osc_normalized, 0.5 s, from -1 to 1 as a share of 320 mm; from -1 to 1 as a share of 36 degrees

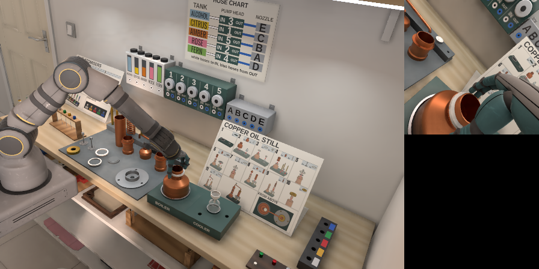R 458 -294 902, -1 0 -100, 100 1 -1, 70, tips 12 -2 104, 20 80 105, 5 80 105. Base. Camera -276 -867 1590, 73 48 -49, 59 -81 9

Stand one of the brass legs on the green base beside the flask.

[-0.013, 0.129, 0.146, 0.000, 0.000, 0.000, 0.05, 0.000, 0.053, 0.001, 0.000, -0.061, 0.001, 0.000, -0.054, 0.000, 0.000, 0.000, 0.000]
